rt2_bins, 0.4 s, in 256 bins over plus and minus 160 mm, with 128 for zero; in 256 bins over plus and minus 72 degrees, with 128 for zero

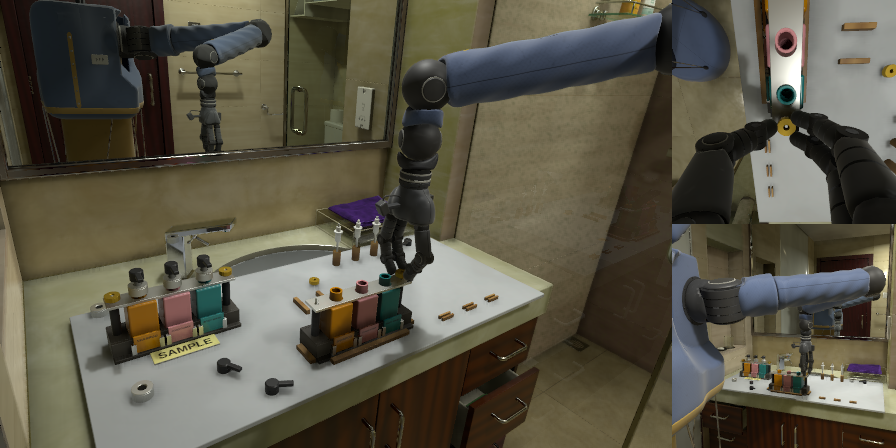R 667 -421 945, 0 0 -100, 97 -23 0, 16, tips 0 -20 176, 15 18 178, -15 19 178. Base. Camera 192 242 1348, 67 -65 -37, -68 -73 6

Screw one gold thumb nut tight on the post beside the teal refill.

0 128 127 134 127 127 199 215 128 125 128 128 131 128 128 130 128 128 128 128
